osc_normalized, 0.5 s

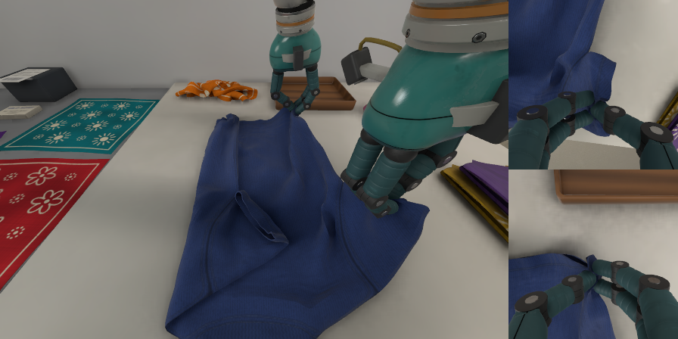R 585 -91 856, 16 -17 -97, 0 -98 17, 0, tips 0 -6 143, 12 7 145, -12 7 146. L 312 -146 886, 2 -22 -98, 32 -92 21, 0, tips 0 6 142, 12 -6 145, -12 -7 144. Base. Head 0 45. Camera 189 0 1047, 71 0 -71, 0 -100 0

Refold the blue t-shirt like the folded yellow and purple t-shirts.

[0.000, 0.054, 0.044, -0.141, -0.092, 0.002, 0.99, 0.000, 0.000, 0.000, 0.000, 0.000, 0.000, 0.000, 0.000, 0.000, -0.005, 0.199, 0.090, -0.183, -0.068, -0.200, 1.00, 0.000, 0.000, 0.000, 0.000, 0.000, 0.000, 0.000, 0.000, 0.000, 0.000, 0.000, 0.000, 0.000, 0.000]
